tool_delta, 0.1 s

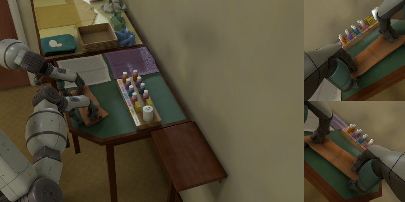R -269 1109 1073, 15 99 7, 82 -16 55, 26, tips 22 35 153, 30 82 154, 6 82 154. L -348 1110 1240, 14 99 6, -94 16 -30, 26, tips 22 -35 153, 29 -81 155, 6 -82 155. Base. Camera 1134, 2 68 73, 100 -3 0

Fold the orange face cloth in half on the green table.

R500500502500500500502t500499500i500500500m500501500 L500500503500500500502t499501500i500500500m500500500 B500500500
